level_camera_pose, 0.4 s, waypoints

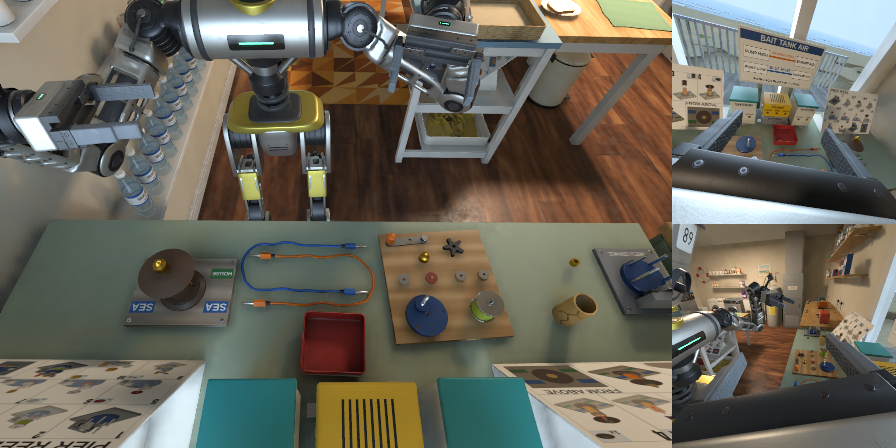R -268 313 386, 97 7 23, 24 -21 -95, 110. L 159 328 468, -22 29 -93, -97 -1 23, 110. Base. Camera 742, 2 84 54, 100 -3 0
R433578347597507523524479405110 L540582367478529407403499523110 B500500500

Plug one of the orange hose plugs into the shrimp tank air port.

R433578347597507523524478405110 B532500517
